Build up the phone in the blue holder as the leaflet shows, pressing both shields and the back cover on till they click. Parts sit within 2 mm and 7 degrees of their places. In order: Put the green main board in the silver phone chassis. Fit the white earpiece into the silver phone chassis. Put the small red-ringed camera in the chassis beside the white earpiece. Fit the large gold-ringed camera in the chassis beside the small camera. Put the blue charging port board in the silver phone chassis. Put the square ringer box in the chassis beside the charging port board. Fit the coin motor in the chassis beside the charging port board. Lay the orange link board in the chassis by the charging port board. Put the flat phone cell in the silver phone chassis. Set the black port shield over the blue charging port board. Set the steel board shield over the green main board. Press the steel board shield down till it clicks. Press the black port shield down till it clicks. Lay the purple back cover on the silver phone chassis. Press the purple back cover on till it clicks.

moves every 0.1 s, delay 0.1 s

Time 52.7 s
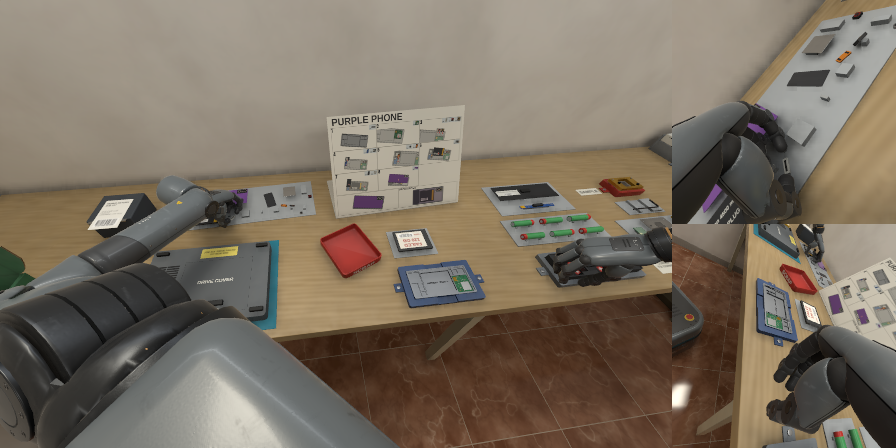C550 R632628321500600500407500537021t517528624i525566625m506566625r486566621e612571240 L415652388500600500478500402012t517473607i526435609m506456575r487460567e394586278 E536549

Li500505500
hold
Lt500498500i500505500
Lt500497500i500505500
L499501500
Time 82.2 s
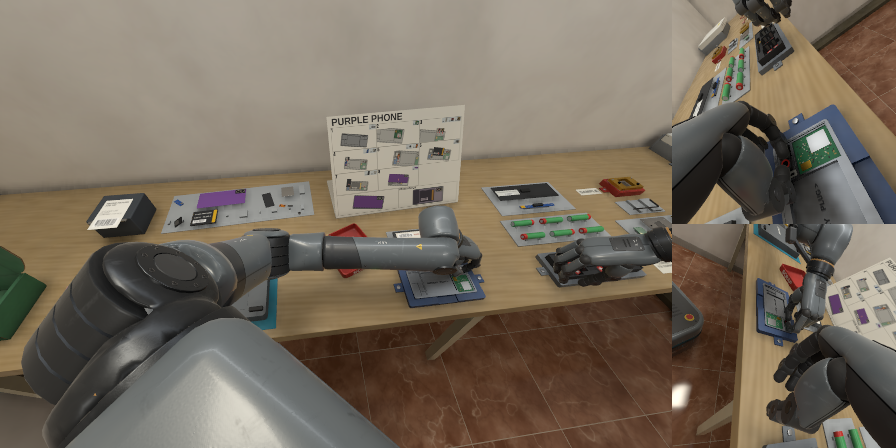C550 R632628321500600500407500537021t517528624i525566625m506566625r486566621e612571240 L579650340500600500404500472000t517464607i525441608m506456565r487458558e466604320 E536549

hold
Lt500502500i500498500
Lt500504500i500498500m500500504r500501504
Li500498500m500500506r500501505
Lm500500506r500502506
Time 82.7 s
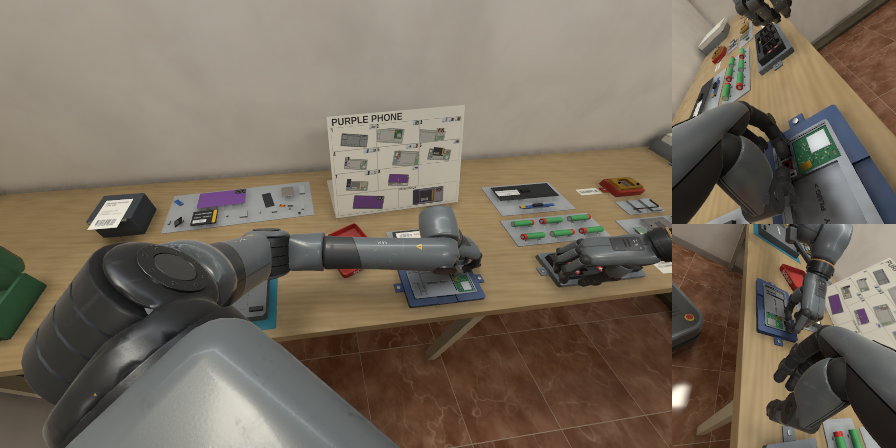C550 R632628321500600500407500537021t517528624i525566625m506566625r486566621e612571240 L579650340500600500404500472003t517467607i525439608m506456568r487459560e466604320 E536549

Lt500501501m500500505r500501505
Lm500500504
L500497500r500500502
L500494500
L500491500
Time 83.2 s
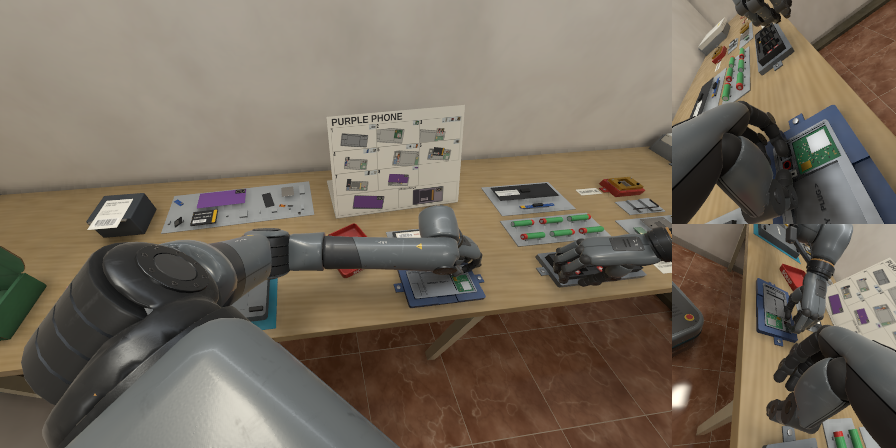C550 R632628321500600500407500537021t517528624i525566625m506566625r486566621e612571240 L579649340500600500404500472005t517469608i525439608m506456574r487460566e466604321 E536549

L499493499
L500497499
L500499500
hold
hold
L500498500
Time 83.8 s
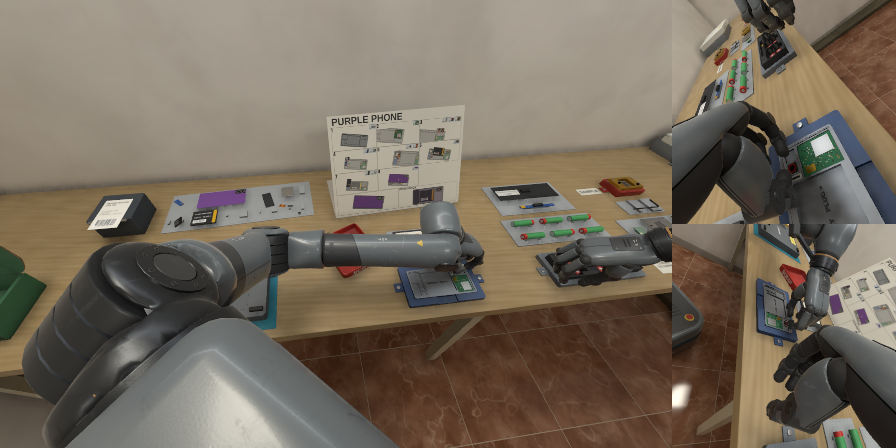C550 R632628321500600500407500537021t517528624i525566625m506566625r486566621e612571240 L579647340500600500404500472005t517469608i525439608m506456575r487460566e466603321 E536549

L500496500
L500494500
L500491500t500501500
L495488502t500505500i500495501
L486486505
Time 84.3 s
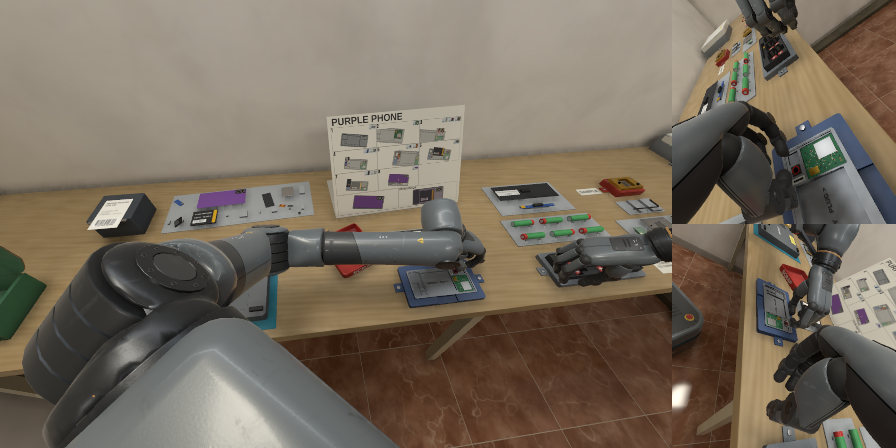C550 R632628321500600500407500537021t517528624i525566625m506566625r486566621e612571240 L579644340500600500404500472005t517469608i525439608m506456575r487460566e466602322 E536549

L475486509i500496500
L467486513500501500500
L459489516
L451492519
L448496521
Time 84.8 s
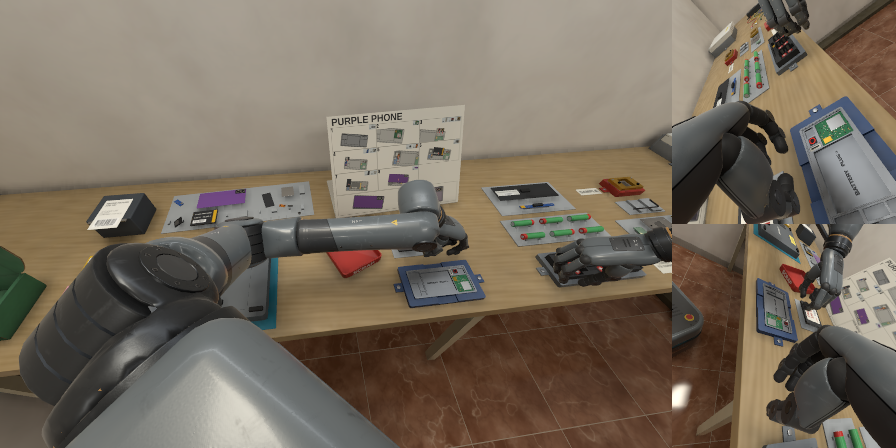C550 R632628321500600500407500537021t517528624i525566625m506566625r486566621e612571240 L564637346500600500404500473012t517473608i526434609m506456575r487460566e452600324 E536549

L447499521500501501500
L446500521
L446500521499501500500
L447500521499501500500
L446501521
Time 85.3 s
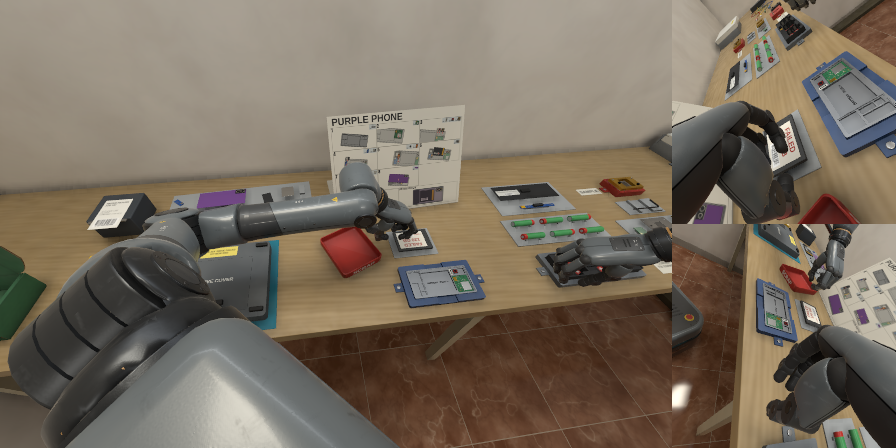C550 R632628321500600500407500537021t517528624i525566625m506566625r486566621e612571240 L531635358500600500403500474012t517473608i526434609m506456575r487460566e422588320 E536549

L446501521500501501500
L447501521
L447501522500501500500
L447501523
L448500525499501501500
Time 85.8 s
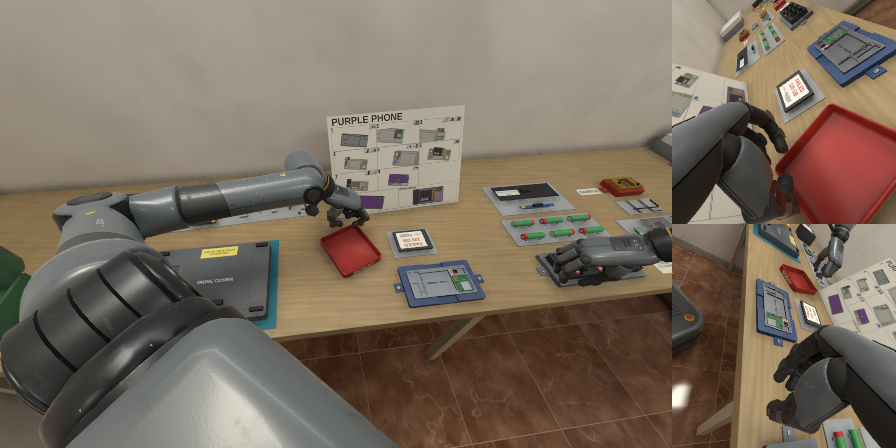C550 R632628321500600500407500537021t517528624i525566625m506566625r486566621e612571240 L504636369500600500403500476012t517473608i526434609m506456575r487460566e407576314 E536549

L450500528
L453502533500501500500
L456504537
L462508537500501501500
L468515534
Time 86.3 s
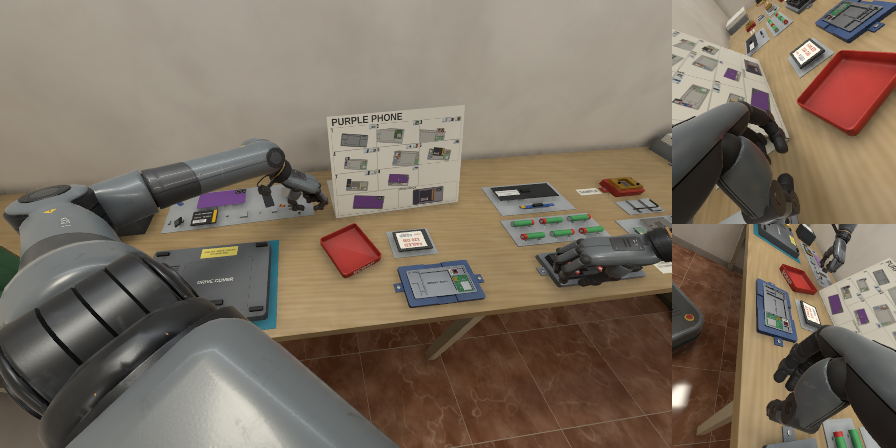C550 R632628321500600500407500537021t517528624i525566625m506566625r486566621e612571240 L477636386501600500403501477012t517473608i526434609m506456575r487460566e403571311 E536549

L474519528
L479519522
L485515516
L491511510
L495506505
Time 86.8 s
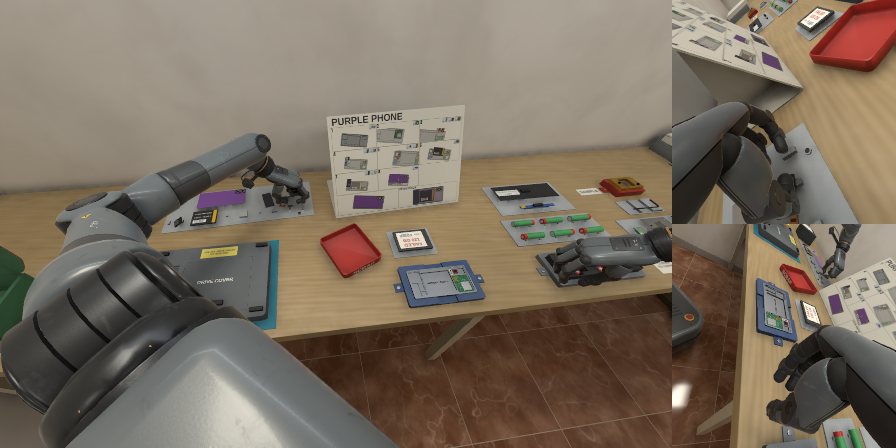C550 R632628321500600500407500537021t517528624i525566625m506566625r486566621e612571240 L463645399500600499402500478012t517473608i526434609m506456575r487460566e410578316 E536549

hold
L499500500
hold
hold
L500500500499501500500
L500500501496501500500
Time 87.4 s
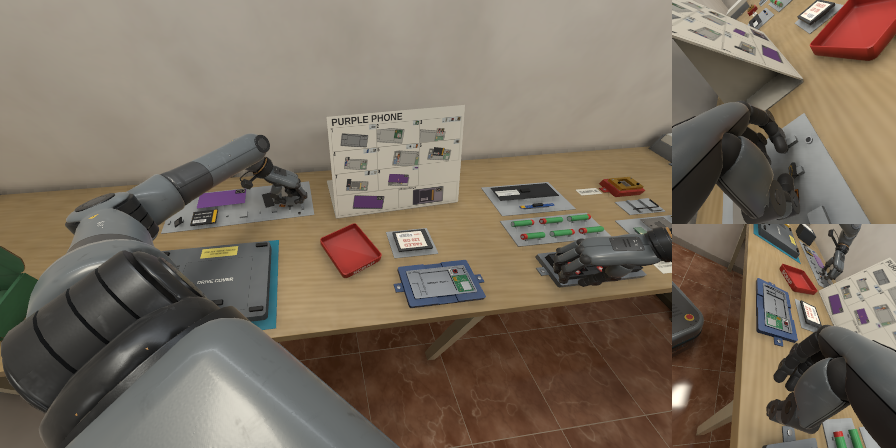C550 R632628321500600500407500537021t517528624i525566625m506566625r486566621e612571240 L462647401500600500402500478012t517473608i526434609m506456575r487460566e411579317 E536549

L500500502493502500500
L500500503491502500500
L499500503489502500500
L499500503488502500500
L499500503489502500500
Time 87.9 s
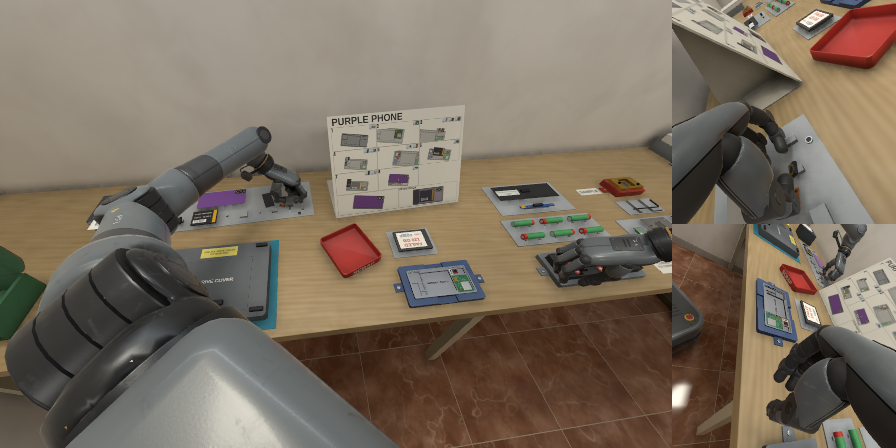C550 R632628321500600500407500537021t517528624i525566625m506566625r486566621e612571240 L461647401500599486402497482012t517473608i526434609m506456575r487460566e419580323 E536549

L500500503491502501500
L500500502492502501500
L500499501494502501500
L500501500496501500500
L499504500
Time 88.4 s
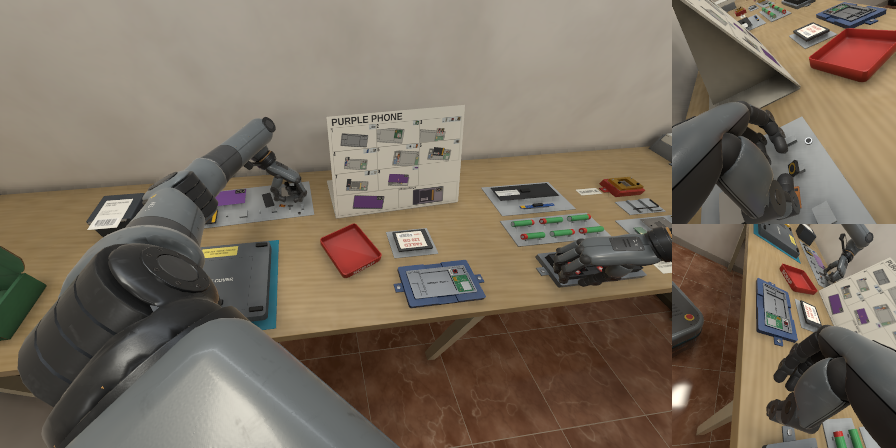C550 R632628321500600500407500537021t517528624i525566625m506566625r486566621e612571240 L461647402499595468401494486012t517473608i526434609m506456575r487460566e434579332 E536549

L500506499
L500505499
L500504499
L500503500
L500502500
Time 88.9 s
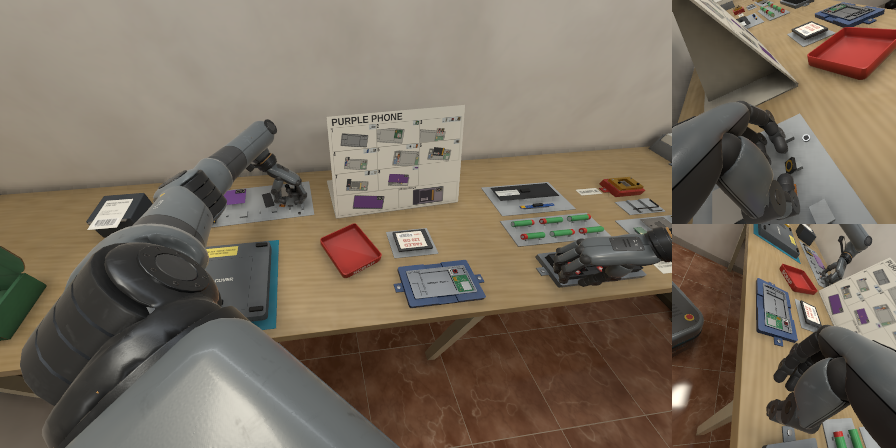C550 R632628321500600500407500537021t517528624i525566625m506566625r486566621e612571240 L461650401499595468401494486012t517473608i526434609m506456575r487460566e436580332 E536549

hold
Lt501499500
Lt501495500i500505500
hold
Lt500496500i500505500
Li500505500
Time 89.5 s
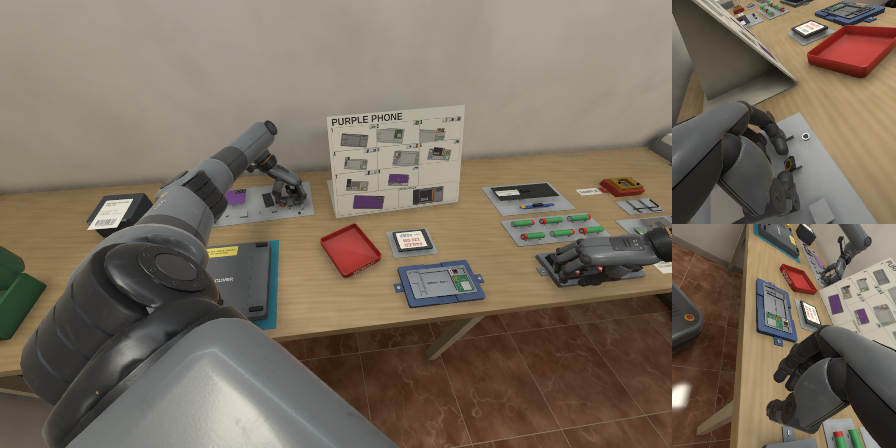C550 R632628321500600500407500537021t517528624i525566625m506566625r486566621e612571240 L461650401499595468401494486006t518469608i525438609m506456575r487460566e436580332 E536549

Li500505500
Lt500499500i500505500
Lt500497500i500505500
Lt500499500i500503500
Lt500498498i500502498m500500499
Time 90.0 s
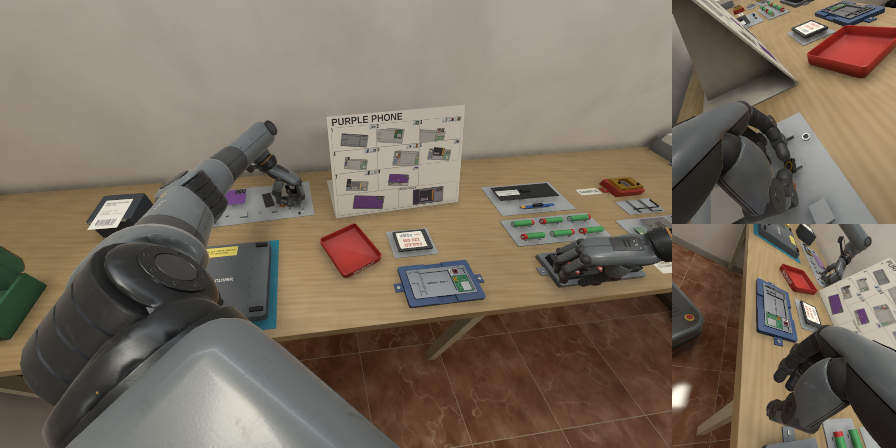C550 R632628321500600500407500537021t517528624i525566625m506566625r486566621e612571240 L461650401499595468401494486002t517468609i525444610m506456575r487460566e436580332 E536549

Lt501496497i500503497m500500497r500500497
hold
Lt501497499i500503499m500500497r500500497
Lt500498500i500502500m500500497r500500497
Lt500497502i500502502m500500503r500500503
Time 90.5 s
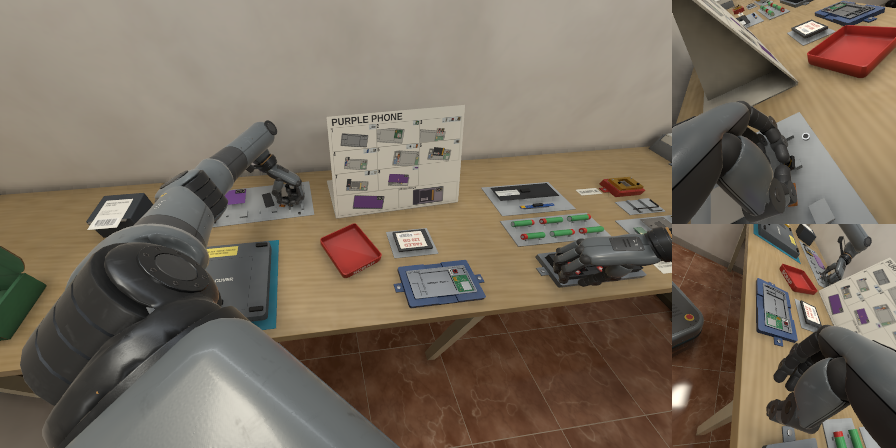C550 R632628321500600500407500537021t517528624i525566625m506566625r486566621e612571240 L461650401499595468401494486000t518464606i524447607m506456571r487460563e436580332 E536549

Lt499497502i500502502r500500504
Lt499496501
Lt500495500
L500498499501500500500t500498499i500502499
L500497499502500500500i500501499
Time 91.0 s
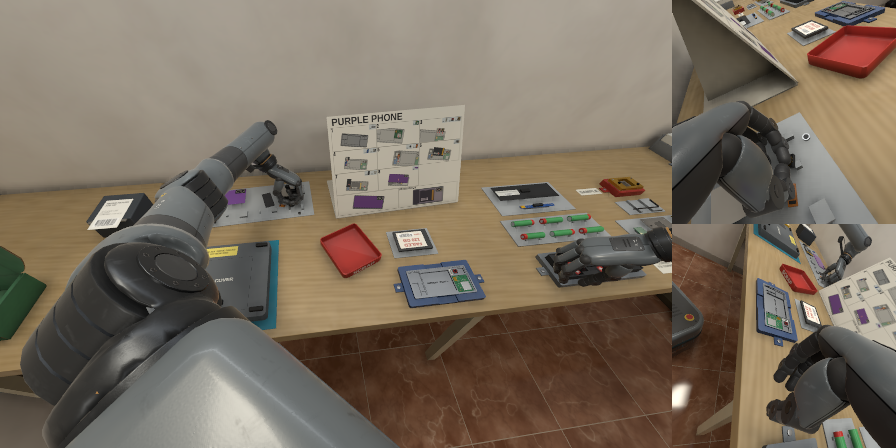C550 R632628321500600500407500537021t517528624i525566625m506566625r486566621e612571240 L461650401499595468401494486000t517460608i524449609m506456575r487460566e435580332 E536549

L499496499503500500500t500504499i500496500
L499495499504500500500t500510500i501488500
L500495499504500500500t500512501i501486500
L500494499504500500500i501489500
L500495499504500499500t500505500
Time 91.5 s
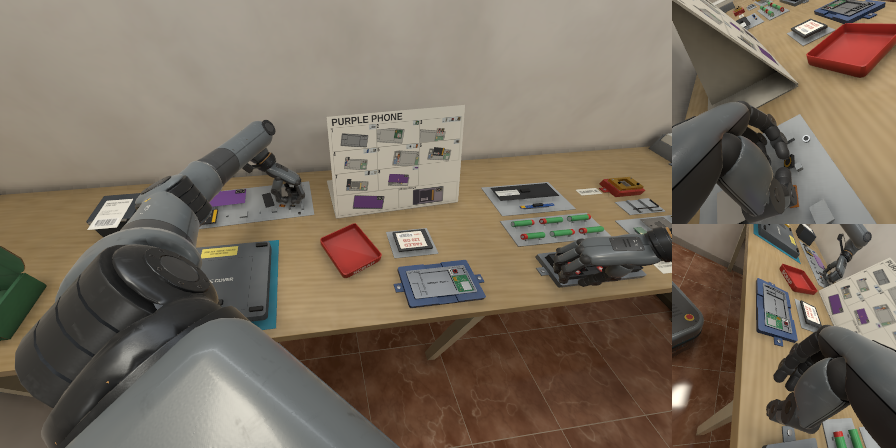C550 R632628321500600500407500537021t517528624i525566625m506566625r486566621e612571240 L461648401499596473401495486005t517469608i525439609m506456575r487460566e429580329 E536549

L500495499504500499500
L500495499
L500497499501500500500
hold
hold
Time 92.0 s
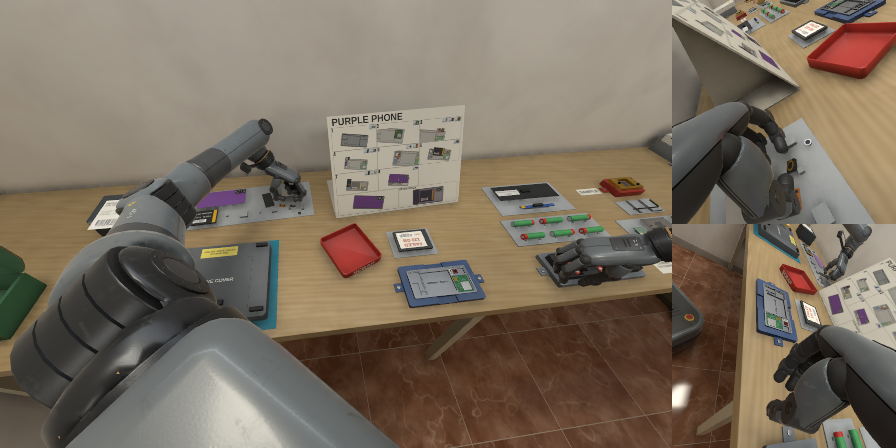C550 R632628321500600500407500537021t517528624i525566625m506566625r486566621e612571240 L461645401499598479401496486012t517474608i526434609m506456575r487460566e424580326 E536549

L501501499502503499500
L502503499504506497500
L502504499505508496500
L503503500506508496500
L503503500505507496500
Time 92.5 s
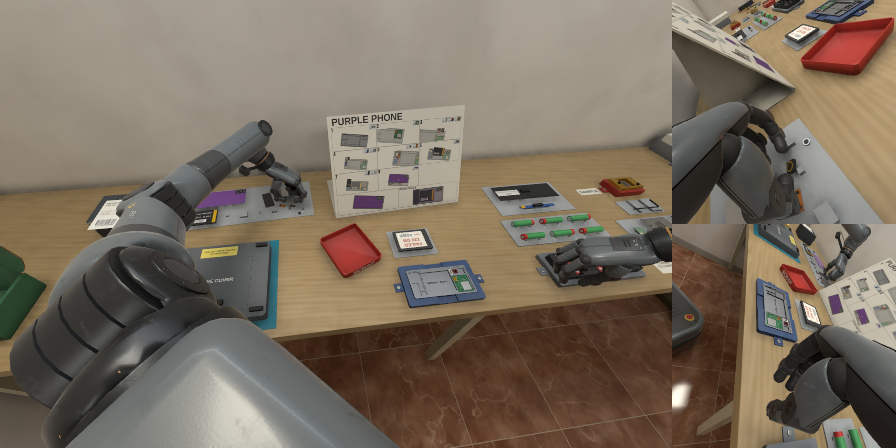C550 R632628321500600500407500537021t517528624i525566625m506566625r486566621e612571240 L462646401502599485400501495012t517474608i526434609m506456575r487460566e424581325 E536549

L502504499504506497500
L501505499502504498500
L501505500
L500505500
L500505500
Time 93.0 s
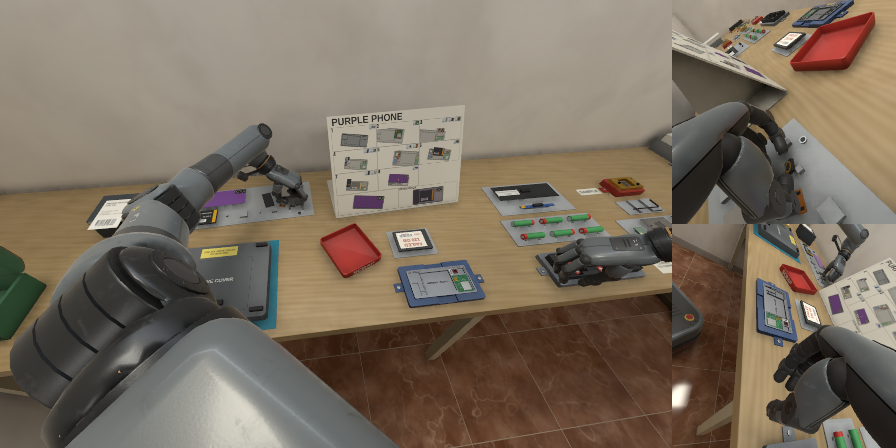C550 R632628321500600500407500537021t517528624i525566625m506566625r486566621e612571240 L463649401505599490400505503012t517474608i526434609m506456575r487460566e425583326 E536549

L500504500
L500503500
hold
hold
Lt501497500i500503500
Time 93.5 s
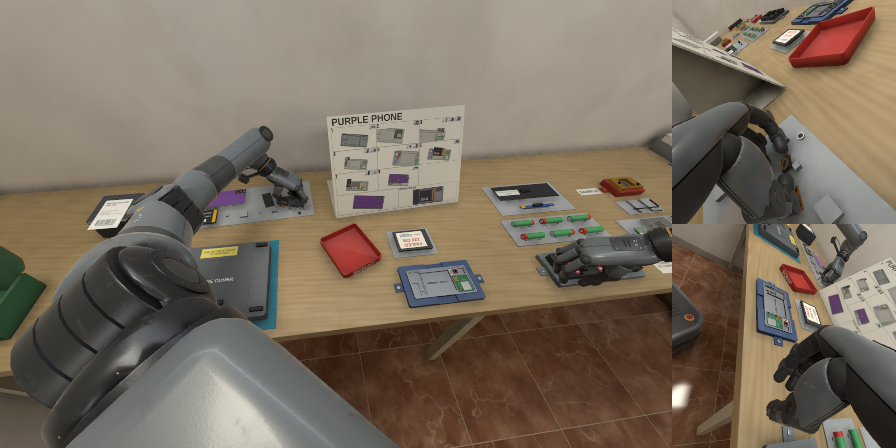C550 R632628321500600500407500537021t517528624i525566625m506566625r486566621e612571240 L463651401505599489400505502012t517474608i526434609m506456575r487460566e426583326 E536549

Lt500495500i499505500
hold
Li500505500
Li499505500
Lt500499500i499505500
Lt500498500i499505500
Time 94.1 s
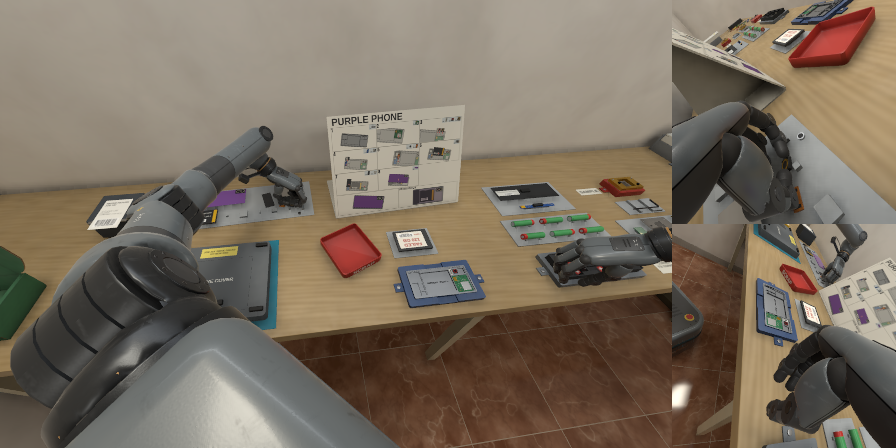C550 R632628321500600500407500537021t517528624i525566625m506566625r486566621e612571240 L463651401505599489400505502004t517469608i525441609m506456575r487460566e426583326 E536549

Lt501500499i500501499
Lt501498498i500502498m500500498r500500498
Lt501497498i500503498m500500497r500500497
Lt501496498i500504498m500500497
Lt500496499m500500497r500500497
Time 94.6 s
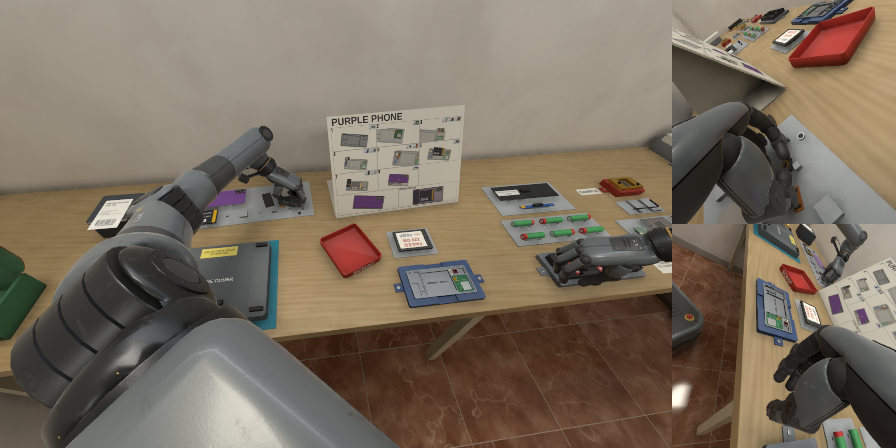C550 R632628321500600500407500537021t517528624i525566625m506566625r486566621e612571240 L463651401505599489400505502003t517469607i525443609m506456573r487460565e426583326 E536549

Lm500500497r500500497
Lm500500497
Lm500500497r500500497
hold
L500498500m500500497r500499498
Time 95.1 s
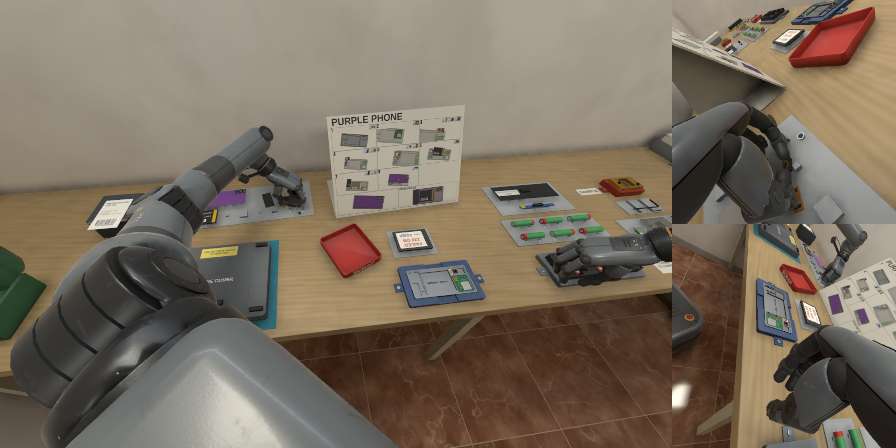C550 R632628321500600500407500537021t517528624i525566625m506566625r486566621e612571240 L463651401505599489400505502003t517468607i525443609m506456568r487460561e426583326 E536549

L500495500
L500492499
L501490498r500499499
L506487493501499500500
L511483487502498500500
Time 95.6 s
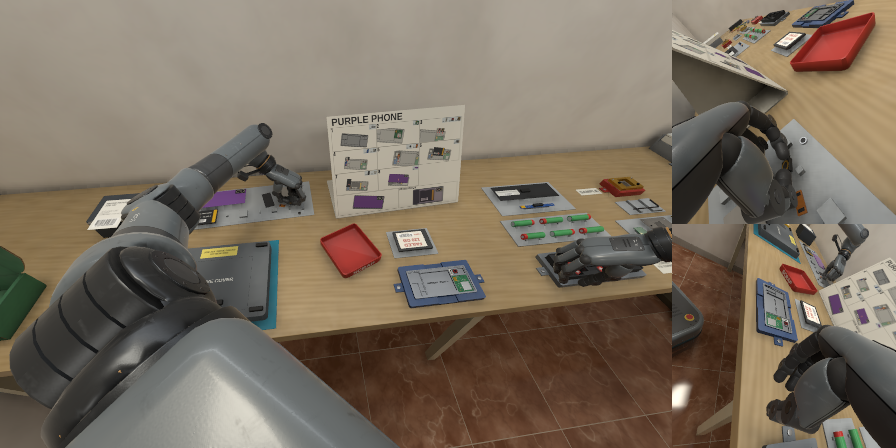C550 R632628321500600500407500537021t517528624i525566625m506566625r486566621e612571240 L464647401505599490400505502003t517468607i525443609m506456565r487458558e422582324 E536549

L518480478502498499500e471491483
L524478471502497499500
L530481464503496499500
L537486458504496498500
L544493459504496498500
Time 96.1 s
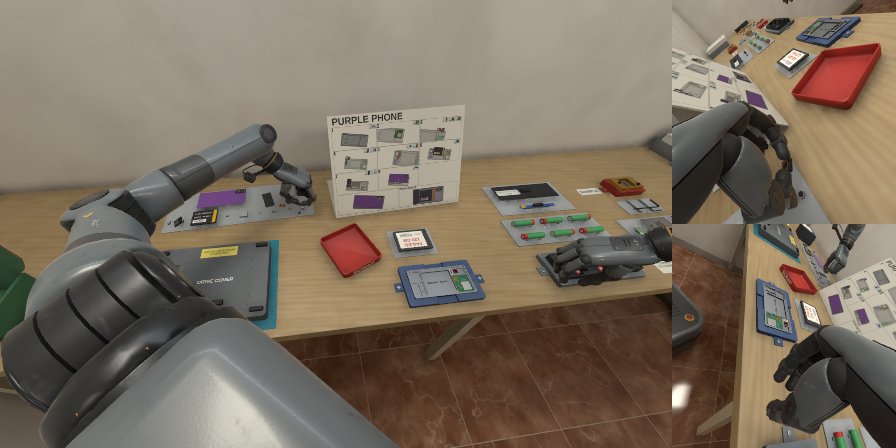C550 R632628321500600500407500537021t517528624i525566625m506566625r486566621e612571240 L475637389505600495400505497003t517468607i525443609m506456565r487458558e409577315 E536549

L548497463505495498500
L552500469505495498500
L555500473505495498500
L556500477506494498500
L555499478506494498500
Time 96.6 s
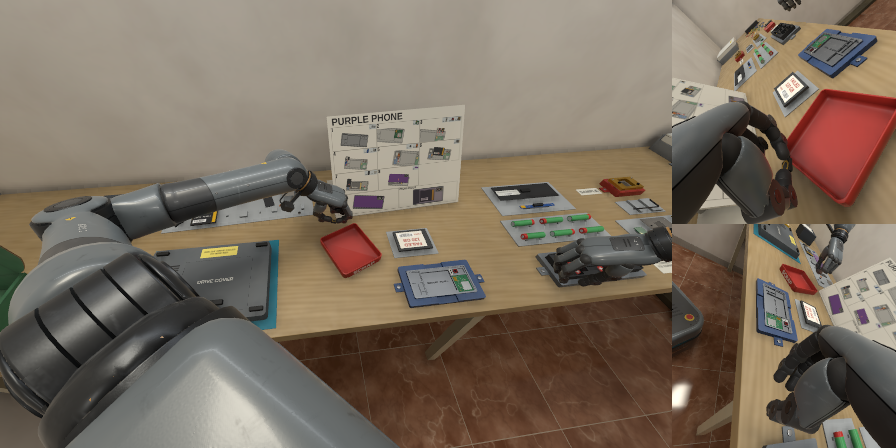C550 R632628321500600500407500537021t517528624i525566625m506566625r486566621e612571240 L505636369508600506401508488003t517468607i525443609m506456565r487458558e407579313 E536549

L557499478506494498500
L557499479507494499500
L556499480507494499500
L557499480507494499500
L556500480506494500500
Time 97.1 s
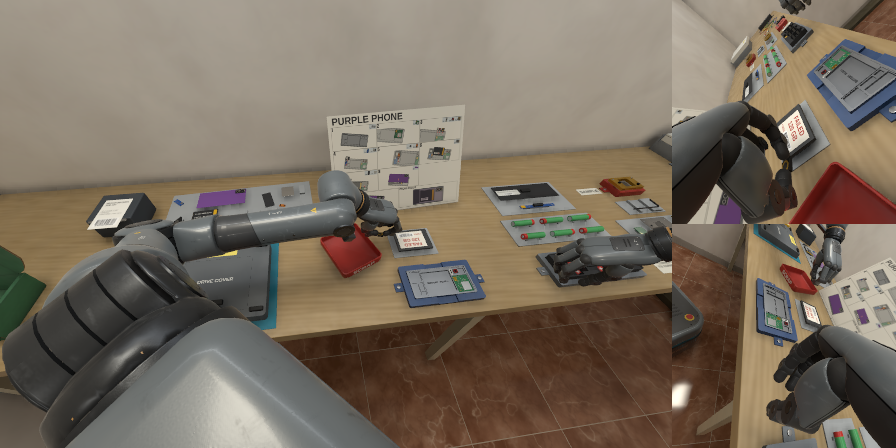C550 R632628321500600500407500537021t517528624i525566625m506566625r486566621e612571240 L533636359508598517403512479003t517468607i525443609m506456565r487458558e422595315 E536549

L556500479506494500500
L556502480506495499500
L555505480506495499500
L550509481505496500500
L544514484504497500500
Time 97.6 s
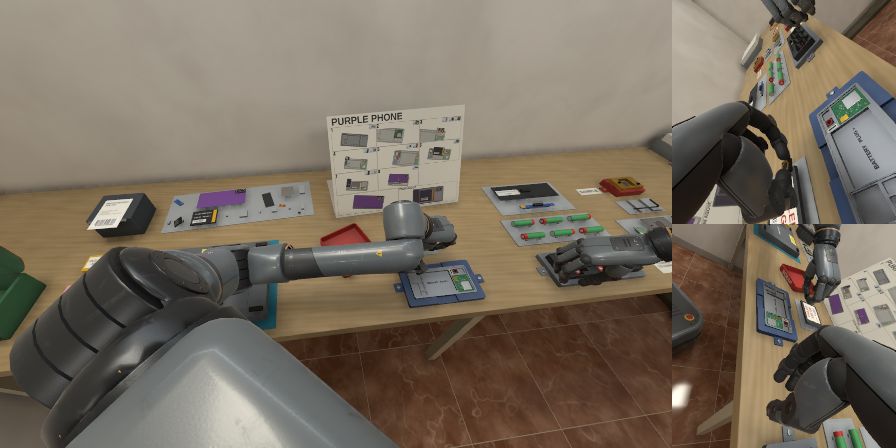C550 R632628321500600500407500537021t517528624i525566625m506566625r486566621e612571240 L567637347506595529406515470003t517468607i525443609m506456565r487458558e457611313 E536549

L535517488503497500500
L526517491503498500500
L517513494
L510510496501499500500
L505507498
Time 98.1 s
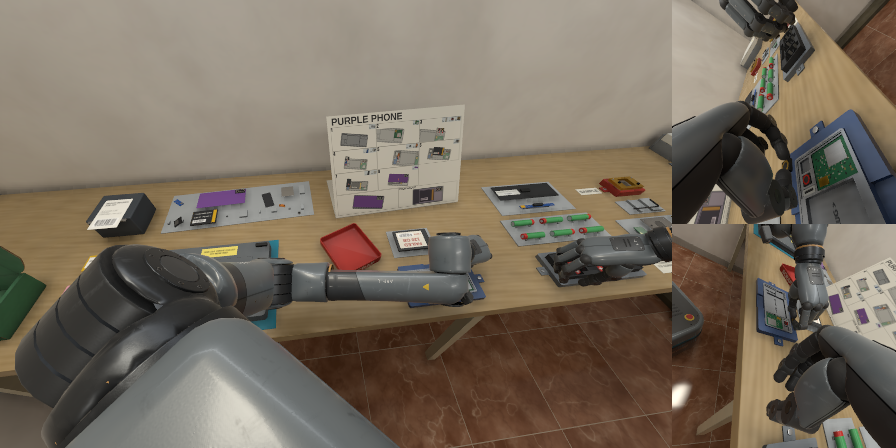C550 R632628321500600500407500537021t517528624i525566625m506566625r486566621e612571240 L583645341504594534407516467003t517468607i525443609m506456565r487458558e470613309 E536549

L501505500
hold
L499502500
hold
L500500500
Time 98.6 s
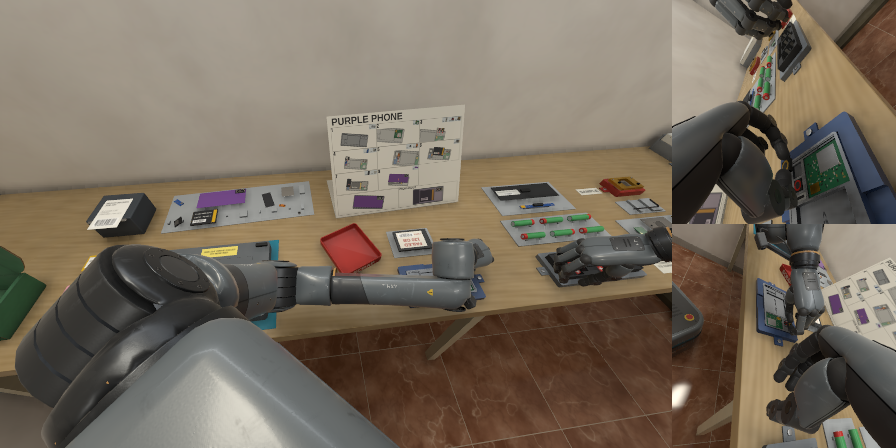C550 R632628321500600500407500537021t517528624i525566625m506566625r486566621e612571240 L584647341503594534407516466003t517468607i525443609m506456565r487458558e470613308 E536549

hold
L500500500500496500500
L499501500500492500500
L499502499500490500500
L500502499500491500500
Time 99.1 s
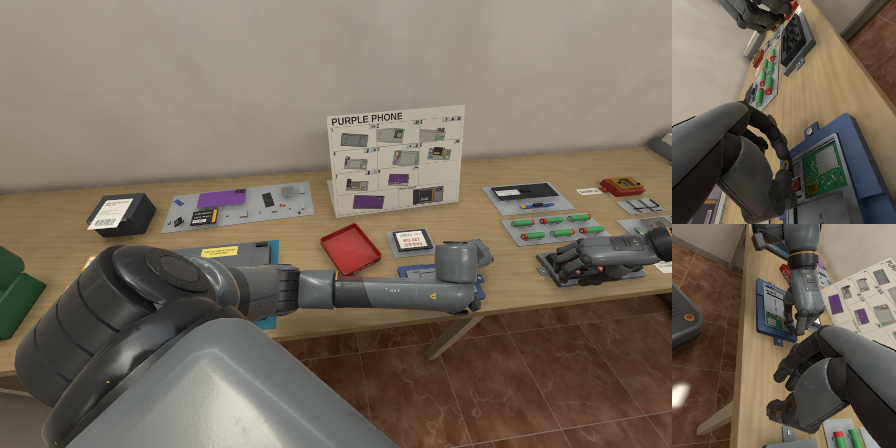C550 R632628321500600500407500537021t517528624i525566625m506566625r486566621e612571240 L583647341501594535410516459003t517468607i525443609m506456565r487458558e472614307 E536549

L500502500500494500500
hold
L500501500
L500501499
L500501499
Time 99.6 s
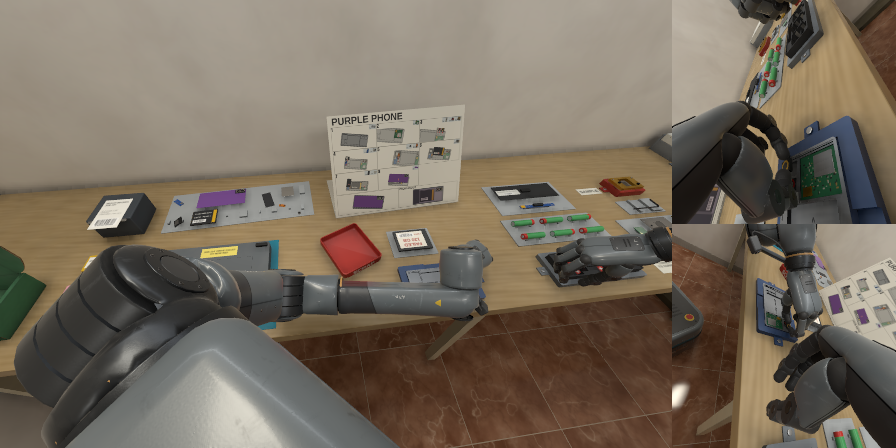C550 R632628321500600500407500537021t517528624i525566625m506566625r486566621e612571240 L583648341498594534413516453003t517468607i525443609m506456565r487458558e474615304 E536549

hold
L499501500
L499501500
L500501500
L500501500
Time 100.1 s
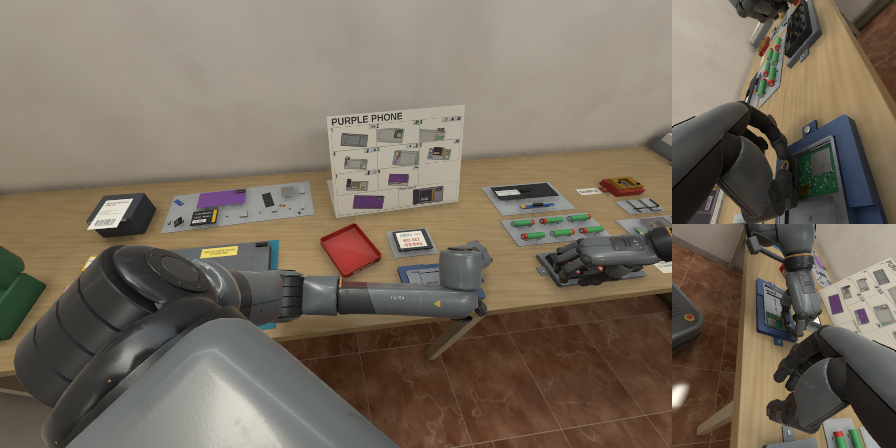C550 R632628321500600500407500537021t517528624i525566625m506566625r486566621e612571240 L583649341498594534413516453003t517468607i525443609m506456565r487458558e473615304 E536549

L500501500
hold
L500500500
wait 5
Lt502497499
Lt501499500i500502499
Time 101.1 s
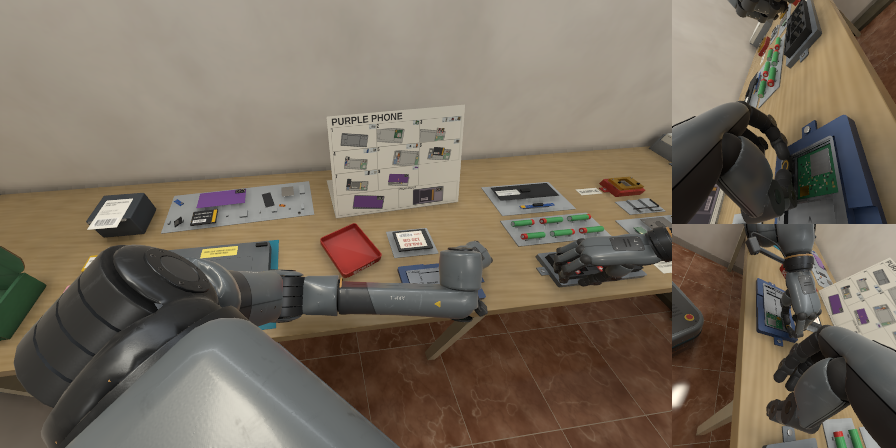C550 R632628321500600500407500537021t517528624i525566625m506566625r486566621e612571240 L583649341498594534413516453003t517468607i525443609m506456565r487458558e474615304 E536549

Lt500501500i500499500
hold
Lt499502500i500497500
Lt499503500i500497500
Lt500504500i500497500
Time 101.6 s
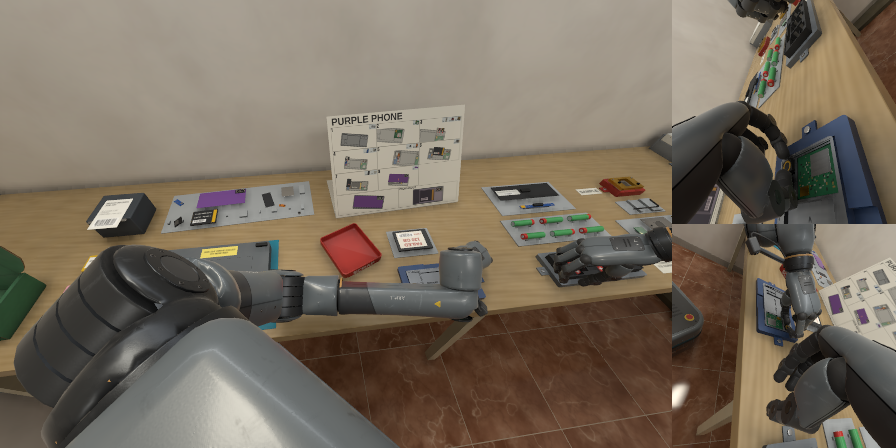C550 R632628321500600500407500537021t517528624i525566625m506566625r486566621e612571240 L583649341498594534413516453005t516470607i525440609m506456565r487458558e474615304 E536549

Lt500504500
hold
L500498500t500503501
L500496500
L500493500t500499500i500498500m500500502r500501502
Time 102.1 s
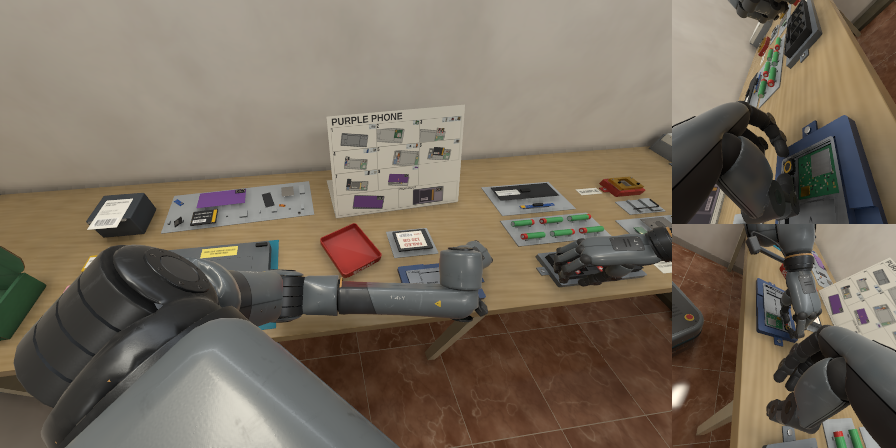C550 R632628321500600500407500537021t517528624i525566625m506566625r486566621e612571240 L583648341498594534413516453010t516474607i525439609m506456565r487458558e474615304 E536549

L499491500t501497500m500500506r500501505
Lm500500506r500501506
L500498500t501498500m500500506r500501506
Lm500500504
Lm500500503
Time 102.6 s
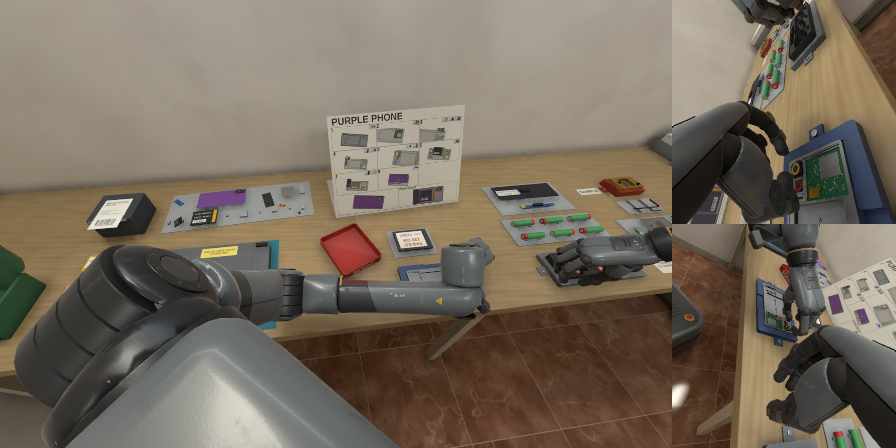C550 R632628321500600500407500537021t517528624i525566625m506566625r486566621e612571240 L583646341499594534413516453009t517471608i525437609m506456573r487460565e474615305 E536549

L500499500r500500501
L499495500499500500500
L498489500
L494487498496498500500
L490489495492497499500
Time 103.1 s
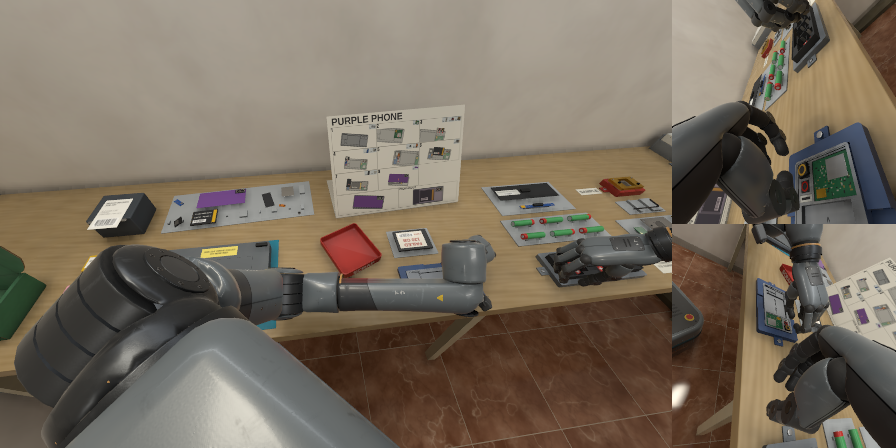C550 R632628321500600500407500537021t517528624i525566625m506566625r486566621e612571240 L583643341498594533414515452008t517471607i525437609m506456575r487460566e474614305 E536549

L486493493490496499500
L483496493488495499500
L483498493488495499500
L484499493489495499500
L485500494490495499500
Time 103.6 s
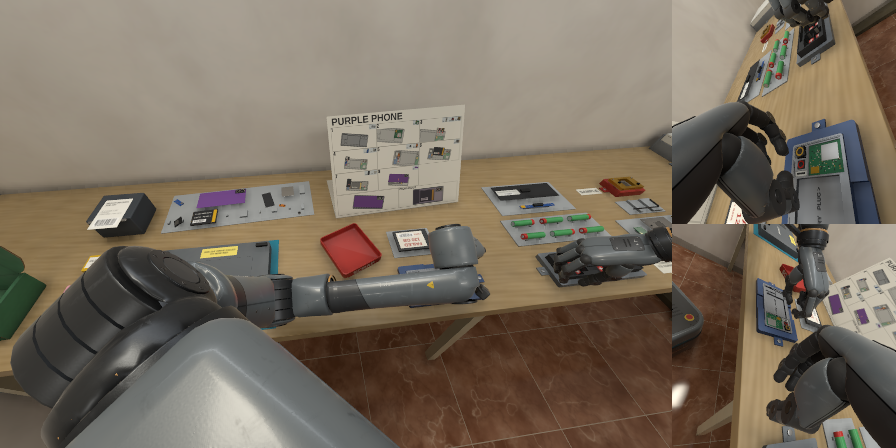C550 R632628321500600500407500537021t517528624i525566625m506566625r486566621e612571240 L574640336499599513418506443008t517471607i525437609m506456575r487460566e470617302 E536549

L487500494492496499500
L490500495494498500500
L492500496496499500500
L495499498498499500500
hold
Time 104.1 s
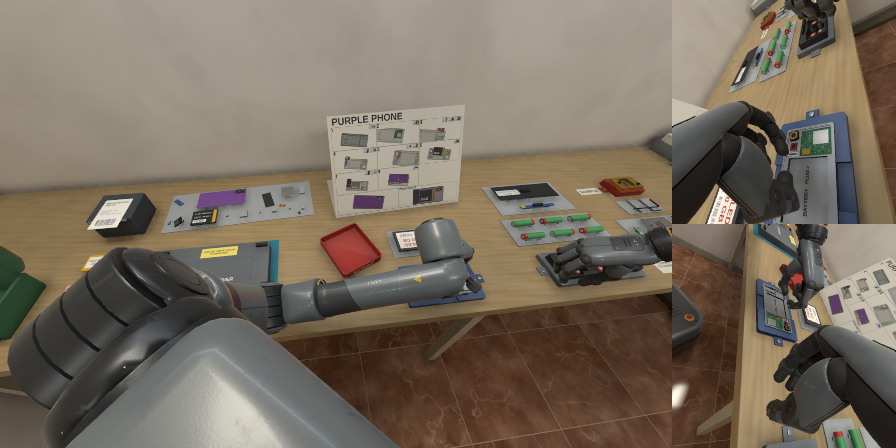C550 R632628321500600500407500537021t517528624i525566625m506566625r486566621e612571240 L569640333500600501422500438008t517471607i525437609m506456575r487460566e465619299 E536549

hold
hold
Lt507496502i501493504m500500504r500500501
Lt529482502i502475510m500494524r500500513
Lt544464493i505442502m500457549r499482542
Lt541450478i506437489m500405531r495435550
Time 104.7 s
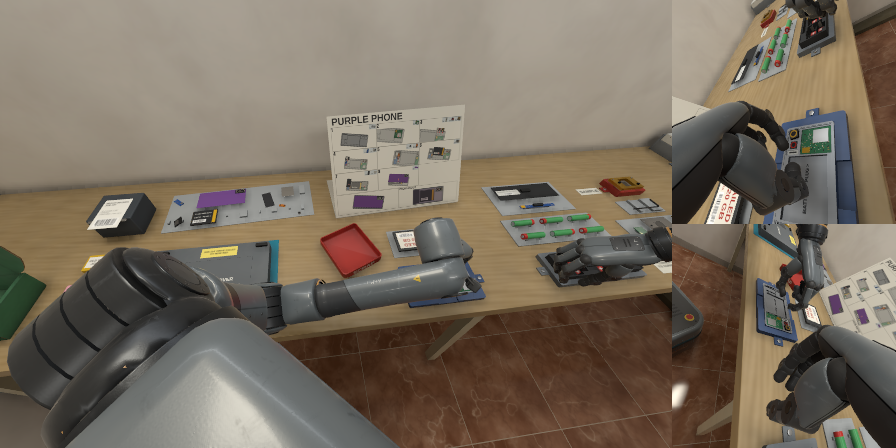C550 R632628321500600500407500537021t517528624i525566625m506566625r486566621e612571240 L568640333500600500422500438008t536462611i527420617m506455591r487461575e465619299 E536549

Lt516445467i505450478m500400500r492405521
Lt493457472m500434477r492414487
Lt491479485i501493493m500485490r496463484
Lt492494497i500502502m500503503r499490492
Lt496506508i499511511m500542520r502517511
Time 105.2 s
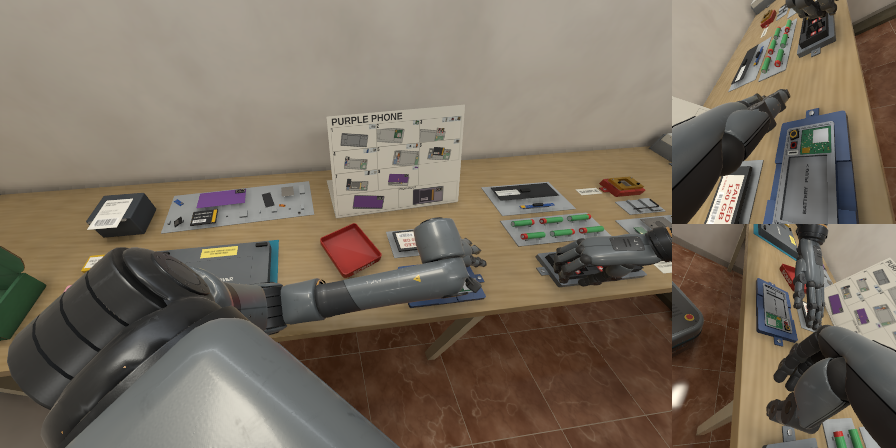C550 R632628321500600500407500537021t517528624i525566625m506566625r486566621e612571240 L568640333500600500422500438027t562400576i533360599m506353607r479362603e465619299 E536549

Lt490513514i498517515m500590503r506567513
Lt482519516i497525518m500596464r508597480
Lt480516512m500561440r506577447
Lt485512506i499512506m500519454r502533445
Lt492505501i499505502
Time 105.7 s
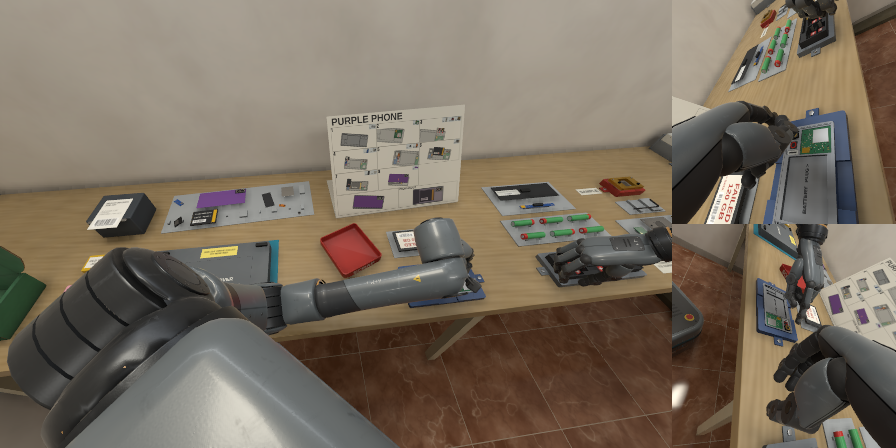C550 R632628321500600500407500537021t517528624i525566625m506566625r486566621e612571240 L568640333500600500422500438000t541418594i530387620m506459575r487463577e465619299 E536549

Lm500500494
Lt498502501m500500498r500500497
L500502499t499501500
L500505499t499501500
L500508499
